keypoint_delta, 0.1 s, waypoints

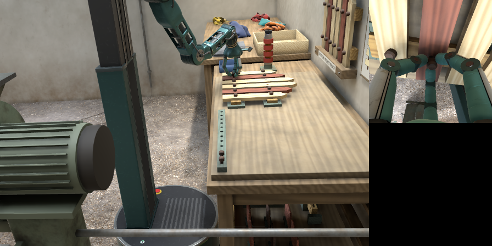R 210 558 1800, 0 100 -1, -43 -1 -90, 16, tips 0 -15 151, 16 9 152, -14 8 152. Base. Camera 1401, -4 42 91, 100 9 0

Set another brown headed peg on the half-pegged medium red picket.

R500480494503500509497500495t500494500i504502500m495503500 B500500500
